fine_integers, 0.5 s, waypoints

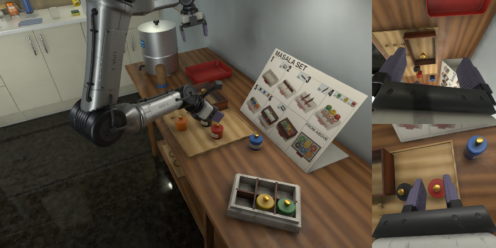R 268 -81 119, 72 20 -67, 27 -96 0, 34. L 277 355 269, 12 -12 -99, 99 3 12, 94. Base. Camera 61 -848 689, 9 79 -61, 98 -16 -6
26846,-8131,11850,-27465,-3712,-12224,3373,27688,35542,26900,20757,21290,9,9400,0,0,0

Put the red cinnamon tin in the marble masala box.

27859,-7892,7751,-27464,-3702,-12216,3373,27682,35549,26900,20756,21292,7,9400,6,2,-1
